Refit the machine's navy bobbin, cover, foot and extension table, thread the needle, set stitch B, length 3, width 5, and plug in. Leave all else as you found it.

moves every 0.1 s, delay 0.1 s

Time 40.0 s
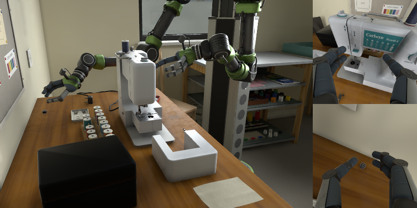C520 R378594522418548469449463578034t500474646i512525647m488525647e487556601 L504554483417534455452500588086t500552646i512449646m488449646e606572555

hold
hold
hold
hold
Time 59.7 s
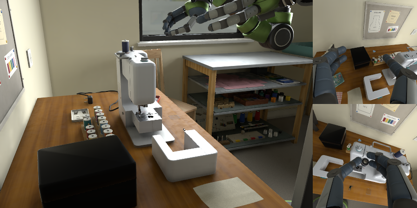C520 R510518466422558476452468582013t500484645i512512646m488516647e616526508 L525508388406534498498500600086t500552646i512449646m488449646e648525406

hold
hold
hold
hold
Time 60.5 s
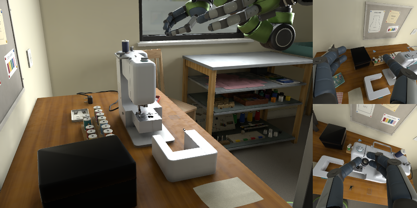C520 R510518466422558476452469582013t500484645i512512646m488516647e617526506 L525507387406534498498500600086t500552646i512449646m488449646e648525403

hold
R498510498499499500500
R496522495499498500500
R493540492498497499500
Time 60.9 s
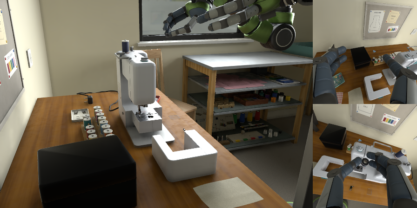C520 R510519465422558476452469582013t500484645i512512646m488516647e617526506 L525507387406534498498500600086t500552646i512449646m488449646e648525403

R492555490498497499500
R493568491498497499500
R496577494498498500500t500503499
R500582499t500504499i500499500
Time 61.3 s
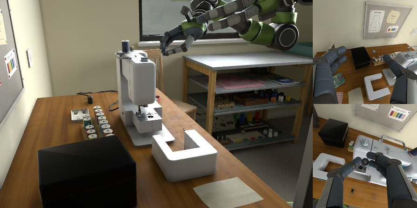C520 R507536462423558472449471581013t500484645i512512646m488516647e620526507 L525507387406534498498500600086t500552646i512449646m488449646e648525403

R504584503499501500500t500505498m500495498
R508584508501502500500t500505498i500498499m500494498
R510581511502503501500t500506498i500498499m500493498
R507572511503503501500i500498499m500492497
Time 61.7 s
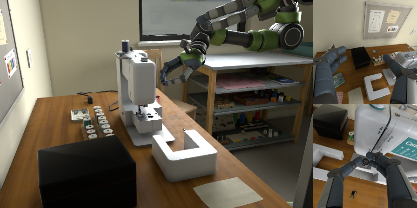C520 R507562463423558472449472581012t500485645i512511645m488517647e626526507 L525507387406534498498500600086t500552646i512449646m488449646e648525403

R501561509503503501500
R491545504
R484530499i500499500
R485516497
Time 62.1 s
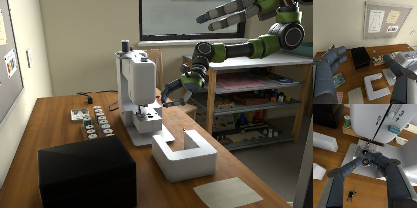C520 R507581465422557476452469582011t500486645i512510645m488517647e626526507 L525507387406534498498500600086t500552646i512449646m488449646e648525403

R491508498t500504499i500501500m500493498
Rt500501500i500502501m500495499
Ri500503501
hold
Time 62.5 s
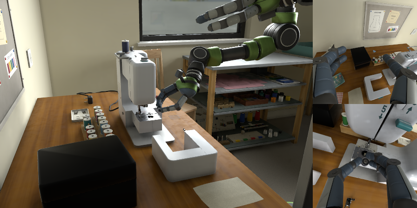C520 R504584465422558476452469582012t500485645i512511645m488517647e622526507 L524507387406534498498500600086t500552646i512449646m488449646e648525403

hold
hold
R494500498
R488501495
R482502493
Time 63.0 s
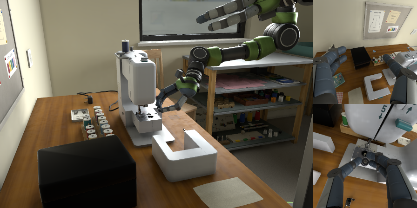C520 R503584465422558476452469582013t500484645i512512646m488516647e621526507 L525507387406534498498500600086t500552646i512449646m488449646e648525403

R479502493500501501500
R480504493
R483504494
R488506496
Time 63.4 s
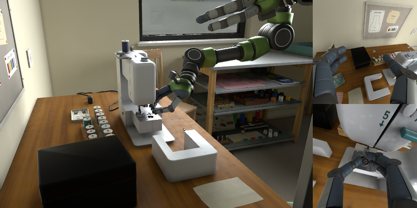C520 R497585463421557477453468582013t500484645i512512646m488516647e615526506 L524507387406534498498500600086t500552646i512449646m488449646e648525403

R494507498
R497505499
hold
hold
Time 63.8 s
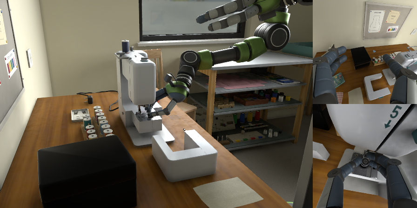C520 R494587462421557477453468582013t500484645i512512646m488516647e611526505 L525507387406534498498500600086t500552646i512449646m488449646e648525403

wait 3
R501500500
R501501500
hold
R501502500
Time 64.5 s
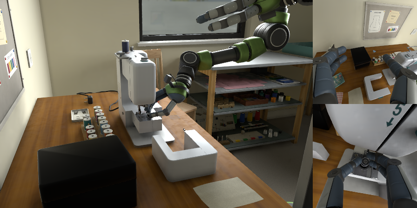C520 R494588461421557477453468582013t500484645i512512646m488516647e611526505 L525507387406534498498500600086t500552646i512449646m488449646e648525403

hold
R501503501
R501503501500499499500t500503499
R501499500500500500500t500504499i500499500m500494498
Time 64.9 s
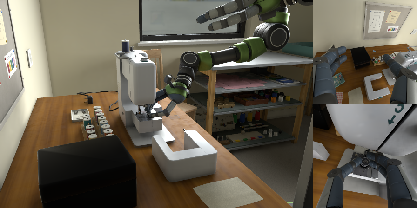C520 R494588461421557477453468582013t500485645i512512646m488516647e611526505 L525507387406534498498500600086t500552646i512449646m488449646e648525403

R501499500
R501499500500500500500t500504499
hold
hold
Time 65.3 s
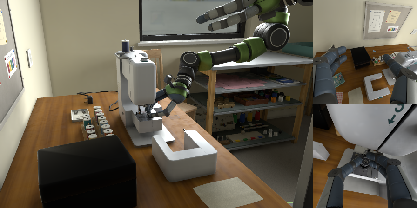C520 R494588461421557477453468582012t500485645i512511646m488516647e611526505 L525508387406534498498500600086t500552646i512449646m488449646e648525403

hold
Rt500503499
R500499501500499499500t500501499m500497499
Rt500499500m500501500
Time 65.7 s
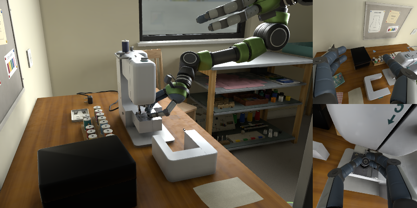C520 R494588461421557477453469582012t500485645i512511646m488516647e611526505 L525507387406534498498500600086t500552646i512449646m488449646e648525403

Ri500501500
R501496500500500500500t500498500i500503500m500502500
R503493500t500497500i500504500m500503500
R509490502t500494500i500507500m500505500
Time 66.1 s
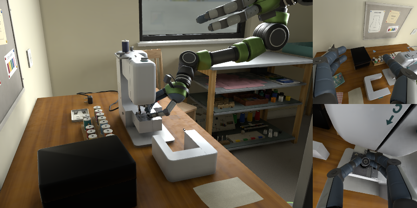C520 R494588462422558476452469582015t500484645i512512646m488518647e610526505 L525507387406534498498500600086t500552646i512449646m488449646e648525403

R515490504t500489500i500513501m500510500
R520490506i500512501m500508499
R520491507
R516494505
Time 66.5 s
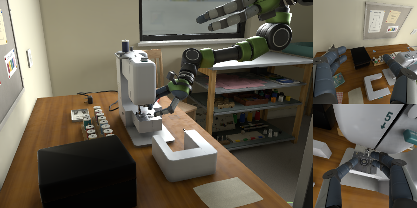C520 R497585462422558476452469582034t500474645i512523646m488526647e615526505 L525507387406534498498500600086t500552646i512449646m488449646e648525403

R509496503t500499500i500502500
hold
hold
hold
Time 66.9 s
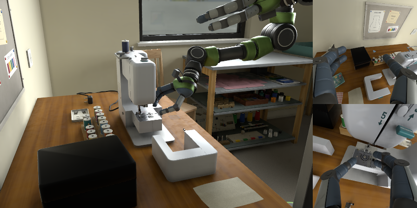C520 R501584464422558476452469582039t500472645i512527646m488528646e619526506 L525507387406534498498500600086t500552646i512449646m488449646e648525403

hold
Rt500499500
Rt500493502i500507502m500506502
Rt500478504i500522504m500521504
Rt500467503i500536502m500531503
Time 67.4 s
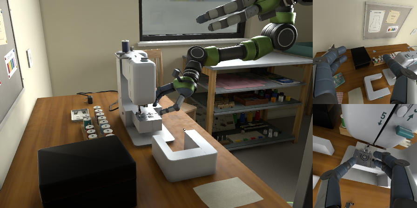C520 R501583464422558476452469582042t500470646i512529647m488530647e619526506 L525507387406534498498500600086t500552646i512449646m488449646e648525403

Rt500463498i500536498m500538498
Rt500474496i500526496
hold
hold
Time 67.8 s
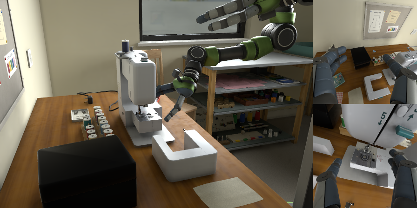C520 R501584464422558476452469582121t500430647i512568648m488569648e619526506 L525507387406534498498500600086t500552646i512449646m488449646e648525403

hold
R505499506499505497500t500504500i500497500m500497500
R509499513498511492500t500512500i500488500m500489500
R516500524497520486500m500489500
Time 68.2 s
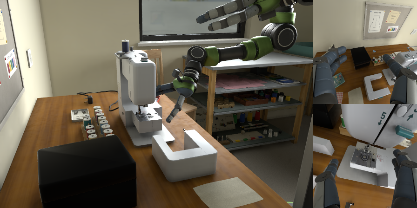C520 R501584464422558477452469582126t500427646i512573647m488572647e619526506 L525507387406534498498500600086t500552646i512449646m488449646e648525403

R522502533495528480500t500510499i500490499m500490499
R528503540493535476500t500511499i500490499m500490499
R532505544491540474500t500511500i500489500m500489500
R534506544489543474500t500512500i500488500m500488500
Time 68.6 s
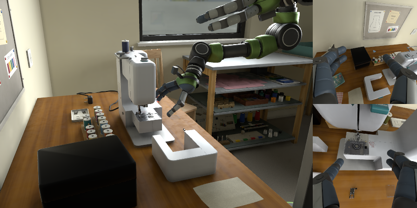C520 R507584473430571493470481594099t500441645i512558647m488558647e625526507 L525507387406534498498500600086t500552646i512449646m488449646e648525403

R534508543488544474500t500512497i500488498m500488498
R532510541488545475500t500512492i500488493m500488493
R529511538487546477500t500513486i500487487m500487487
R524513534487547479500t500506495i500497498m500497498
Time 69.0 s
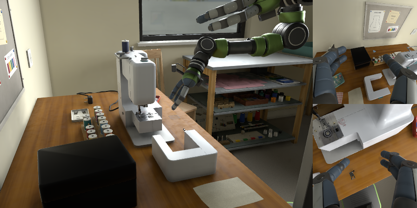C520 R518587487453588510512495599068t500457642i512542644m488542644e631525507 L525507387406534498498500600086t500552646i512449646m488449646e648525403

R519515531486547480500t500504499i500498499m500497499
R510518529486548482500t500502497i500498496m500498496
R502519528486548484500t500502498i500497497m500497497
R493520526487547487500t500504498i500497499m500497499
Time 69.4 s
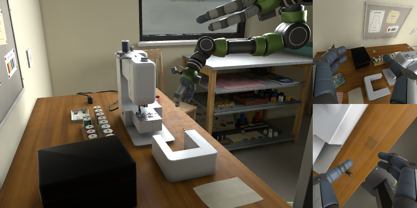C520 R525592497480597513559501581053t500465636i512535638m488535638e631525506 L525507387406534498498500600086t500552646i512449646m488449646e648525403

R485520524488545490500t500499499i500501499m500501499
R482518521490538493500t500501499i500499499m500499499
R481514517492530496500t500500497i500499496m500500496
R487508511495519498500t500500499i500501500m500501500
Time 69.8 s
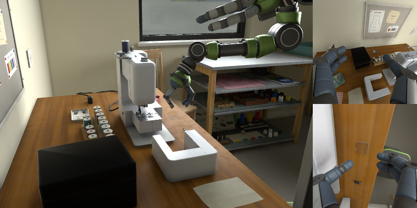C520 R522599505497600504590500544050t500466633i512534636m488534636e624526506 L525507387406534498498500600086t500552646i512449646m488449646e648525403

R493504506t500503499i500499500m500499500
Rt500499500i500501500m500500499
Rt500502499i500498499m500498499
Rt500504498i500496498m500497498
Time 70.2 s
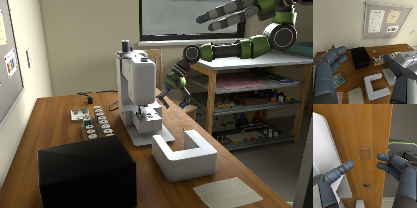C520 R518601508500600500596500529048t500468632i512533635m488533634e619526506 L525507387406534498498500600086t500552646i512449646m488449646e648525403

Rm500497499
Rt500497500i500500498m500500498
Rt500496500i500502498
hold
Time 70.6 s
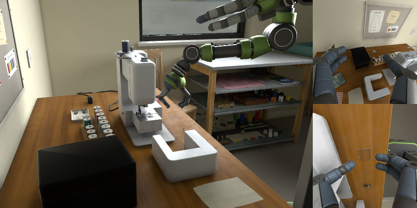C520 R518601508500600500596500529043t500470630i512530633m488531632e619526506 L525507387406534498498500600086t500552646i512449646m488449646e648525403

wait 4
R501500499
hold
hold
hold
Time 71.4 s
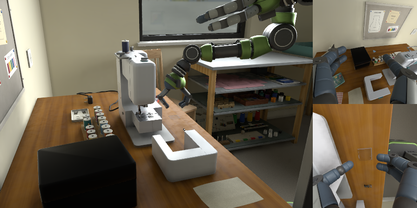C520 R518601508500600500596500529048t500467630i512532631m488532631e619526506 L525507387406534498498500600086t500552646i512449646m488449646e648525403

R502508500m500500499
R502515501
R502521501500501500500
R501522501
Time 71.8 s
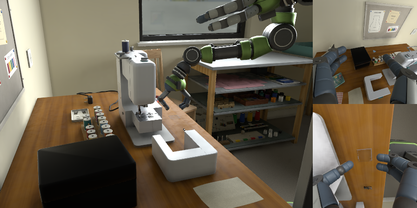C520 R519604508500600500596500529048t500467630i512532631m488532631e619526506 L525507387406534498498500600086t500552646i512449646m488449646e648525403

R501520500
R501516500
R501510500
hold
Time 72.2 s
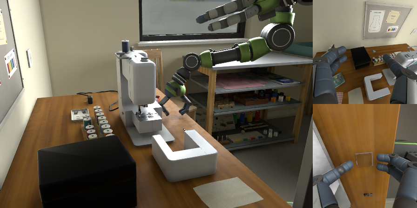C520 R519610508500600500596500528048t500467630i512532631m488532631e617526506 L525507387406534498498500600086t500552646i512449646m488449646e648525403

hold
hold
R501500500
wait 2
R501501500
hold
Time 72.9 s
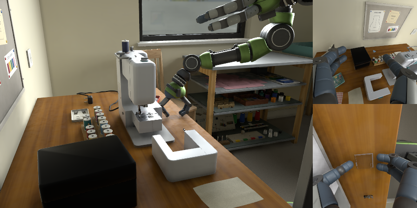C520 R519611508500600500596500528048t500467630i512532631m488532631e617526506 L525507387406534498498500600086t500552646i512449646m488449646e648525403

R500502500
R500502500
R500502500
R501502500
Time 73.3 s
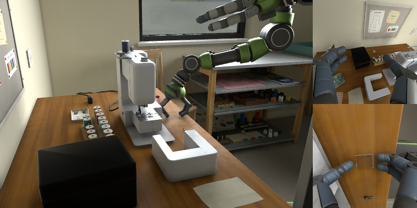C520 R519612508500600500596500528048t500467630i512532631m488532631e617526506 L525507387406534498498500600086t500552646i512449646m488449646e648525403

R501502500
R501502500
R501503500
hold
R501500500500500500500t500499500
hold
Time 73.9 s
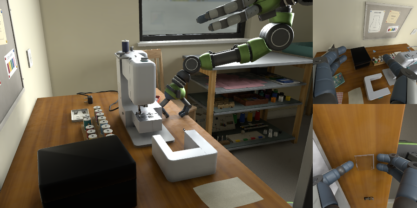C520 R518612508499600500596501528048t500467629i512532631m488532631e616526506 L525507387406534498498500600086t500552646i512449646m488449646e648525403

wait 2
Ri500499500
hold
Rt500502500i500497500m500497500
R501499500500500499500t500505500i500495500m500495500
R501500500i500495500m500495500
Rt500505500i500495500m500495500
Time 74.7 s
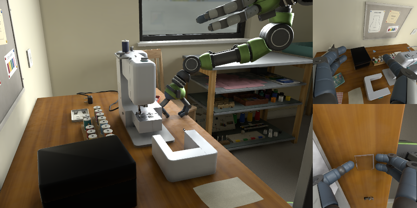C520 R518612508499600500596501528044t500469629i512530631m488530631e616526506 L525507387406534498498500600086t500552646i512449646m488449646e648525403

Rt500505500i500495500m500495500
Rt500505500i500495500m500495500
Rt500505500i500495500m500495500
Rt500504500i500495500m500495500
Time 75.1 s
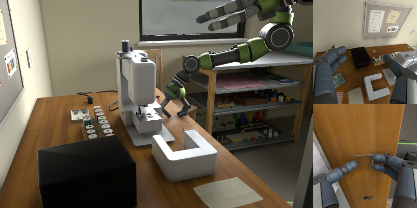C520 R518612508500600500596500528031t500475629i512523631m488523631e616526506 L525507387406534498498500600086t500552646i512449646m488449646e648525403

Rt500501500i500499499m500499499
Rt500503498i500497498m500498498
Rm500497498
Rt500504499
Rt500504499
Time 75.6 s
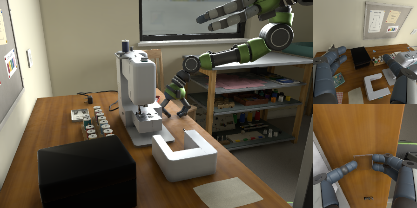C520 R518612508500600500596500528030t500475629i512523631m488523631e616526506 L525507387406534498498500600086t500552646i512449646m488449646e648525403

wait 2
R501498501
R501496501
R501493500
R501491500
R501489500
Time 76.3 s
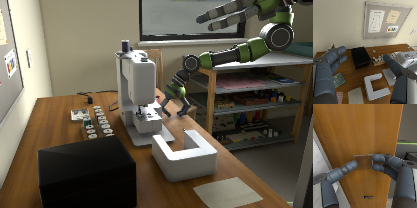C520 R518611508500600500596500528030t500475629i512523631m488523631e616526506 L524507387406534498498500600086t500552646i512449646m488449646e648525403

R501488500500499500500
R501486500
R501485500
R501484500
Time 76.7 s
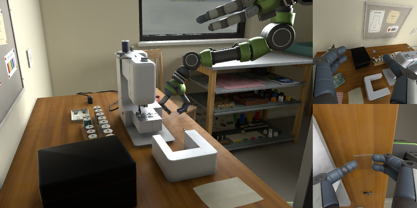C520 R519608508500600500596500529030t500475629i512523631m488523631e618526506 L525507387406534498498500600086t500552646i512449646m488449646e648525403

R500484500
R500487500
R501491500
R501495500
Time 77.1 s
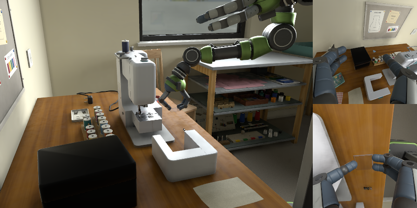C520 R518603508500600500596500529030t500475629i512523631m488523631e619526506 L525507387406534498498500600086t500552646i512449646m488449646e648525403

hold
hold
hold
R501497501504494500500
R500495501509487500500
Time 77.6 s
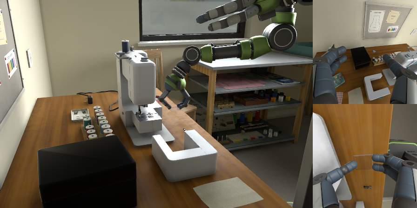C520 R519602508500600500596500529030t500475629i512523631m488523631e619526506 L525507387406534498498500600086t500552646i512449646m488449646e648525403

R500492502516477500500
R498490503521469500500
R497487504525462499500
R495485505528458499500
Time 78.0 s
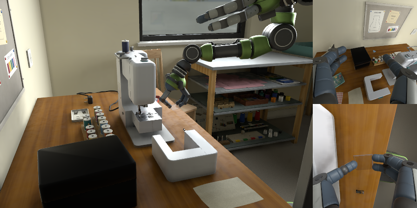C520 R518600509498599517586493550030t500475629i512523631m488523631e619526506 L525507387406534498498500600086t500552646i512449646m488449646e648525403

R493483504529455498500
R492482503530454498500
R490482501529454498500
R488481499529454497500
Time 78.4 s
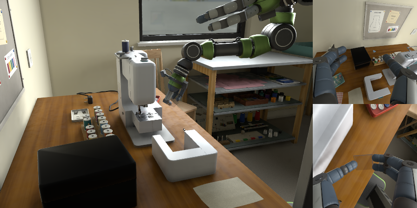C520 R516595511486589543554470579030t500475629i512523631m488523631e618526506 L525507387406534498498500600086t500552646i512449646m488449646e648525403

R487481496529454497500
R486481493529453496500
R486482490528453496500
R486482487528453495500
